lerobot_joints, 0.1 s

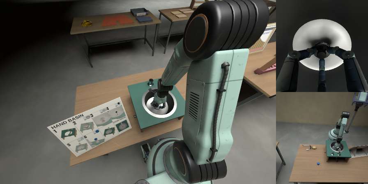R joints 9 23 135 4 15 76, 316 -53 117, -1 0 -100, 2 -100 0, 34, tips 0 -25 146, 21 12 146, -22 13 146. Torso joints 285. Base. Camera 41 190 784, 54 -16 -83, -28 -96 0
{"j1.pos": 8.8, "j2.pos": 23.4, "j3.pos": 135.1, "j4.pos": 4.1, "j5.pos": 14.9, "j6.pos": 76.0, "grip.pos": 24, "thumb_x.pos": 0.0, "thumb_y.pos": -25.1, "thumb_z.pos": 146.5, "index_x.pos": 21.4, "index_y.pos": 12.4, "index_z.pos": 146.5, "middle_x.pos": -22.1, "middle_y.pos": 12.8, "middle_z.pos": 146.3, "t1.pos": 284.9, "forward.pos": 0.0, "left.pos": 0.0, "turn_left.pos": 0.0}

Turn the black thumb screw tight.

{"j1.pos": 9.0, "j2.pos": 23.4, "j3.pos": 135.1, "j4.pos": 5.1, "j5.pos": 14.8, "j6.pos": 47.9, "grip.pos": 25, "thumb_x.pos": 0.0, "thumb_y.pos": -25.6, "thumb_z.pos": 146.5, "index_x.pos": 21.6, "index_y.pos": 12.7, "index_z.pos": 146.6, "middle_x.pos": -22.9, "middle_y.pos": 12.6, "middle_z.pos": 146.4, "t1.pos": 284.9, "forward.pos": 0.0, "left.pos": -0.2, "turn_left.pos": 0.0}
